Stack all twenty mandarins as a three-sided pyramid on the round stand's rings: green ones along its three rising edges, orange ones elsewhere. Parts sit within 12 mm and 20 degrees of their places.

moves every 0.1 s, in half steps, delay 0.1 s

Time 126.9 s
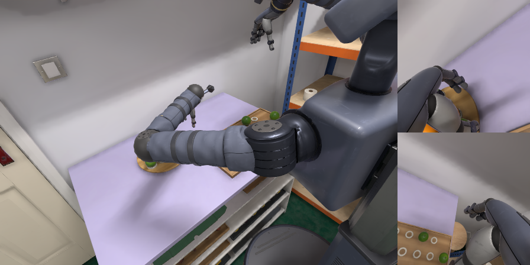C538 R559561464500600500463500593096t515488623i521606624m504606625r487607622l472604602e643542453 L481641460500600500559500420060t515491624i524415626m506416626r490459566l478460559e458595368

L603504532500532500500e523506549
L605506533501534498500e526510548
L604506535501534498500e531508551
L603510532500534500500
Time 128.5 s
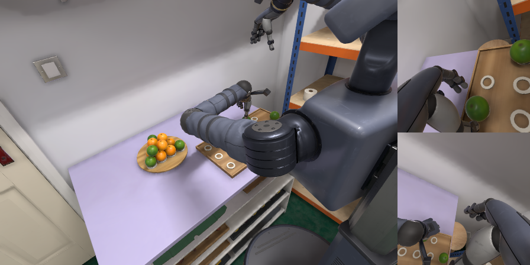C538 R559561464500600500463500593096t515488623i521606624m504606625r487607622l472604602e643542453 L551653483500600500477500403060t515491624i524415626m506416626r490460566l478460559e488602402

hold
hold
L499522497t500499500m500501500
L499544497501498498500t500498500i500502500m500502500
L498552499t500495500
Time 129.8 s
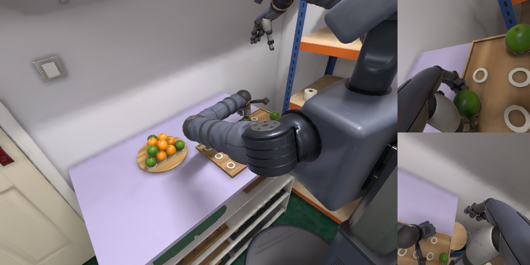C538 R559561464500600500463500593096t515488623i521606624m504606625r487607622l472604602e643542453 L550664482500600500478500402044t515482624i524423625m506423625r490460564l479460558e488608400

L491466499t501483497i499510499m500511498r500500497
L465458491500504500500l500500498
L438458486500506500500r500500497l500500498
L413462479500508500500r500500497l500500498
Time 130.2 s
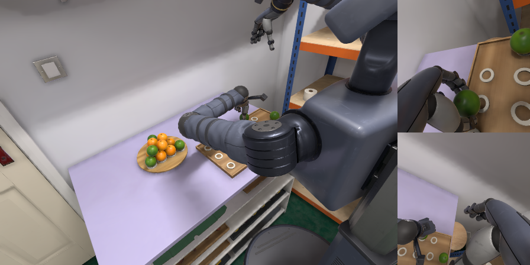C538 R559561464500600500463500593096t515488623i521606624m504606625r487607622l472604602e643542453 L543656481500600501476501403042t515482624i523425625m506425625r491460561l479460555e482603397

L403466477500510500500
L398470476500510500500r500499498l500499498e440470446
L398472476498510499500
L397474475498510499500
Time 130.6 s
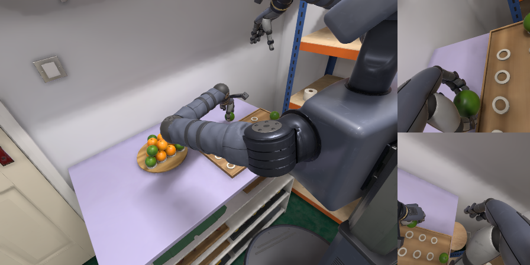C538 R559561464500600500463500593096t515488623i521606624m504606625r487607622l472604602e643542453 L522650476500600501469501405042t515482624i523425625m506425625r491459558l479459553e469598386

L397478475500510500500t500483497i500508499r499499498l500499498
L394480476500510500500
L394480476500512500500
L397482475500512500500i499507499r500498499
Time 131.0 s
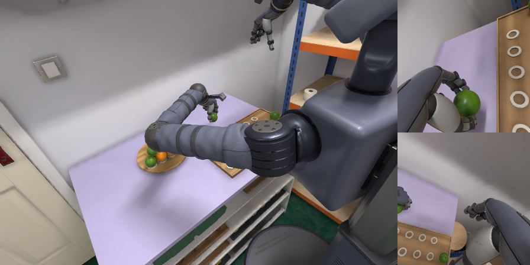C538 R559561464500600500463500593096t515488623i521606624m504606625r487607622l472604602e643542453 L499645470501600501461501408042t515482624i524425625m506425625r490459556l478458551e461595374

L397482475499510502500e479486460
L395484474499510502500e483486465
L395486474500510500500e486492470
L395488474500510500500e490494479
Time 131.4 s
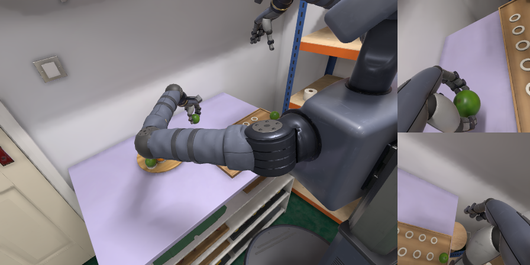C538 R559561464500600500463500593096t515488623i521606624m504606625r487607622l472604602e643542453 L477642465500600501454501411042t515482624i524425625m506425625r490457556l478458551e457593366

L394488476500510500500
L396490477500510500500
L395494474499510502500
L395496474499512502500
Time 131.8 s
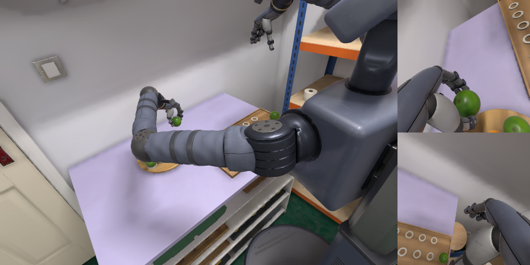C538 R559561464500600500463500593096t515488623i521606624m504606625r487607622l472604602e643542453 L454640460501600501448501415042t515482624i524425625m506425625r490457556l478458551e456593364

L397498475500512500500
L403506480500510500500
L414514482499510502500
L438522486499508502500
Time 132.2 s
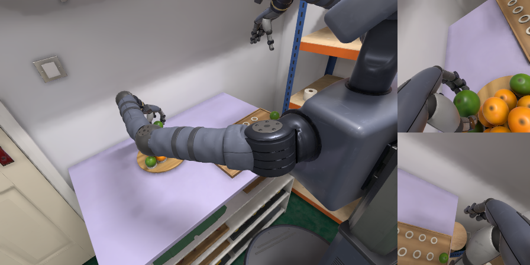C538 R559561464500600500463500593096t515488623i521606624m504606625r487607622l472604602e643542453 L433641455501600501441501419042t515482624i524425625m506425625r490457556l478458551e460592373

L462526492499506502500
L483516496501504503500
L496504499
L497500498499500502500
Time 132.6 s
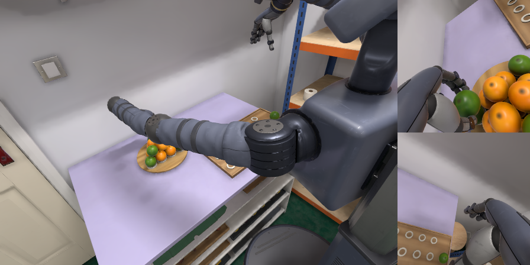C538 R559561464500600500463500593096t515488623i521606624m504606625r487607622l472604602e643542453 L428645454501600501438501421042t515482624i524425625m506425625r490457556l478458551e464591380

hold
hold
L503518499499500502500
L505534496
